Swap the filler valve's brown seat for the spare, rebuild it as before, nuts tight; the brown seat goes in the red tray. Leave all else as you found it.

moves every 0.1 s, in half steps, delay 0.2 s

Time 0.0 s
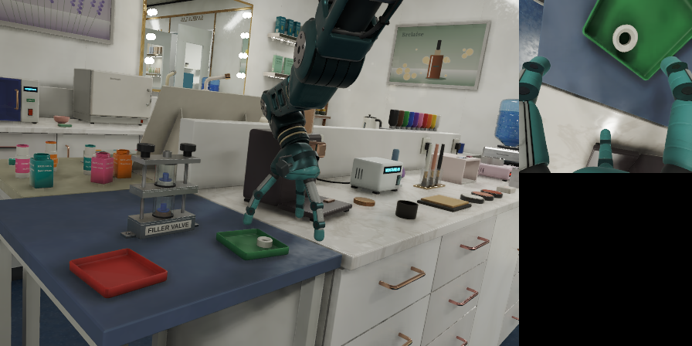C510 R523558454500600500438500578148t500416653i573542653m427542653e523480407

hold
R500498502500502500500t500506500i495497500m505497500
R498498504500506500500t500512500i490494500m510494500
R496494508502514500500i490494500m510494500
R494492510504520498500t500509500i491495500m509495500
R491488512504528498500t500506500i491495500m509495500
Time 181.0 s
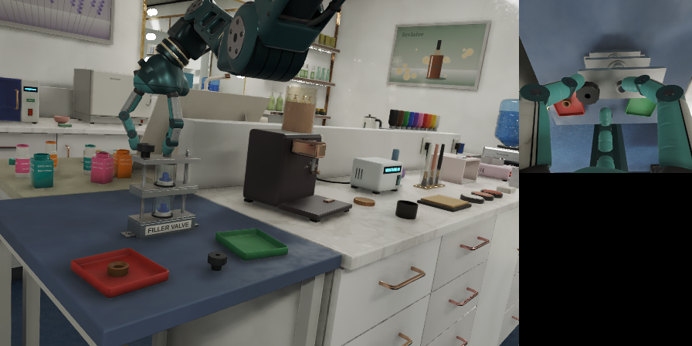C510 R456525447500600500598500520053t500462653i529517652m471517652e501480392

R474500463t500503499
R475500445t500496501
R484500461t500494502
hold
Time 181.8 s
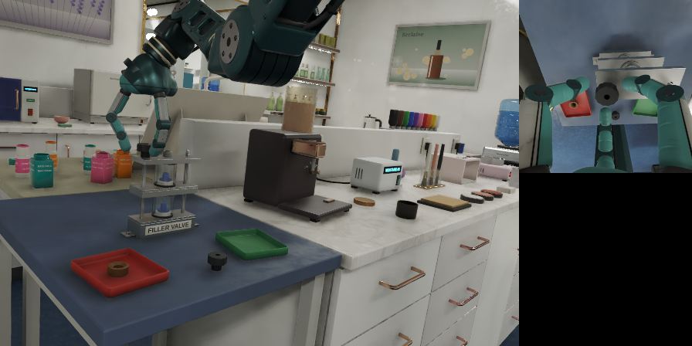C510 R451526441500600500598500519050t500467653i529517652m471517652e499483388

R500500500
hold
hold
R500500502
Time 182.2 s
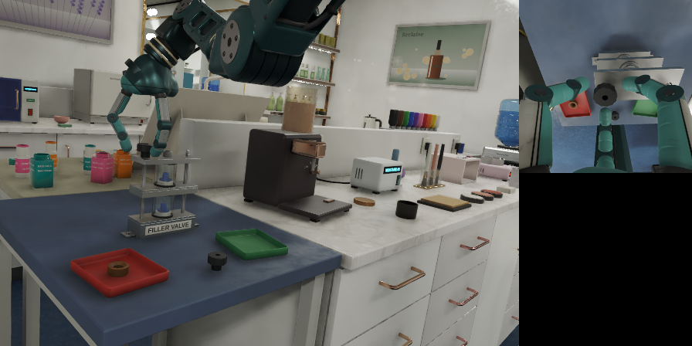C510 R451526442500600500598500519050t500467653i529517652m471517652e499483388

hold
Rt500503500i498499500m502499500
R498498500t500509500i493496500m507496500
R498496500t500513500i490494500m510494500
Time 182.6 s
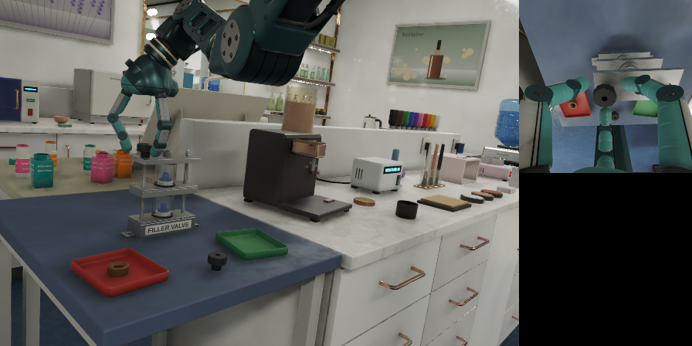C510 R452526442500600500598500519050t500467653i529517652m471517652e499483388

R500498500t500513500i490494500m511494500
Rt500511500i490494500m511494500
Rt500506497i494496497m507496497
R502502500500502500500t500518490i480488487m522487486
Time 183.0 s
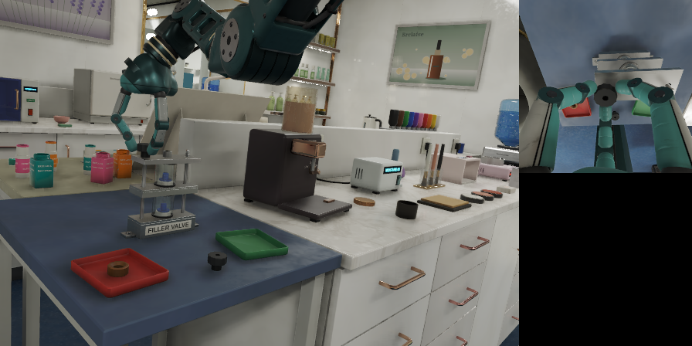C510 R451525442500600500598500520029t500478653i520512653m480512653e499482388

R502502500500514500500t500529481i467481474m534480472
R500500500500528500500t500525486i473484481m529483479
R500500500500536500500t500526485i472484480m530482478
R502498500500540500500t500528483i468482476m533481474
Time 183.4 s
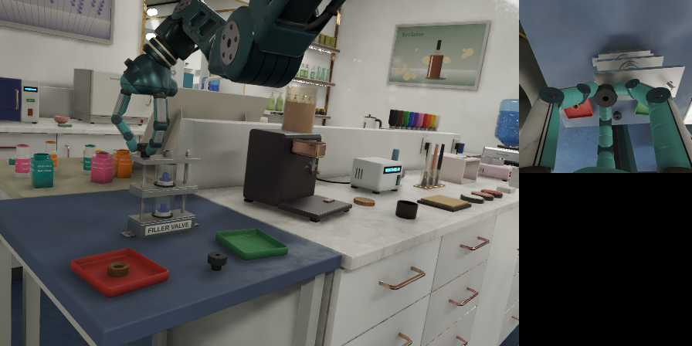C510 R451526442500600500599500510024t500480652i518510651m482510652e499484387

R502498500500542500500t500531480i465480472m536479470
R502498500500544500500
R502498500500544500500
R504498502500540500500t500530481
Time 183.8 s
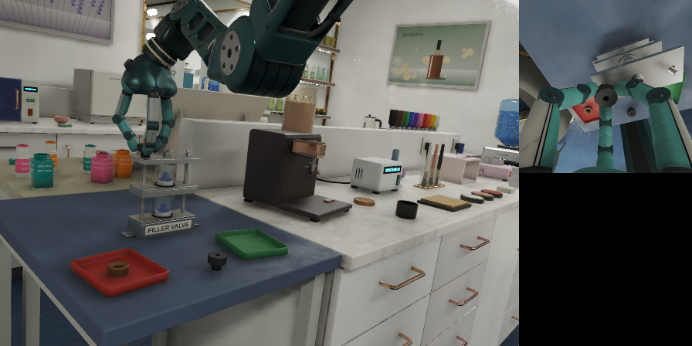C510 R451526442500600500599500484024t500481652i519511651m482510652e500487384

R508498502500528500500t500526483i462478471
hold
hold
hold
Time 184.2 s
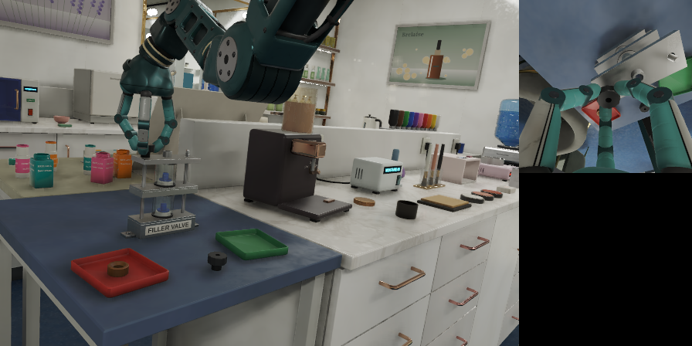C510 R450526442500600500595500468023t500484650i519511651m481511652e499488382

R508498496t500519489i471484481m531483480
R508496496t500507497i489494495m512493495
Rt500499500i500500501m500500501
Rt500499500i501501500m499500500
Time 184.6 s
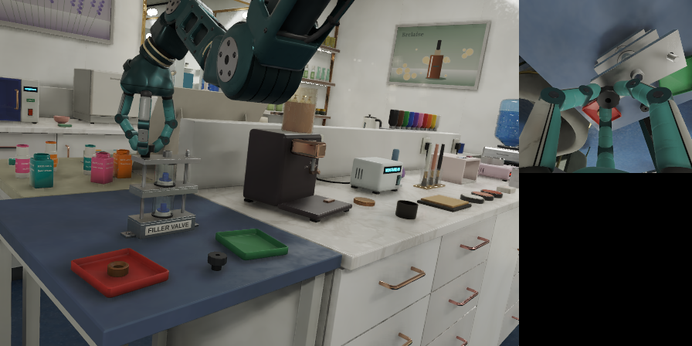C510 R450526442500600500594500467024t500484650i519511651m480512652e499489382

Rt500499499i502501499m499500499
Rt500499499i502501499m499501499
Rt500495499i505503500m496503500
R502498500t500487500i510506501m491505500
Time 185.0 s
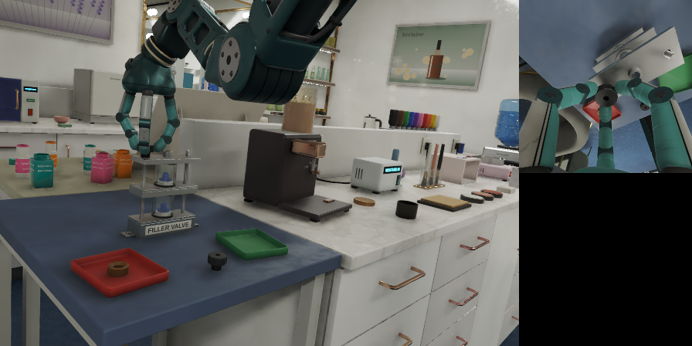C510 R451525442500600500594500465030t500478651i521512651m478512652e500489382

R502484500t500483501i510506501m491505500
R502468496t500489501
R511458486500498500500t500496501
R521458473500496498500
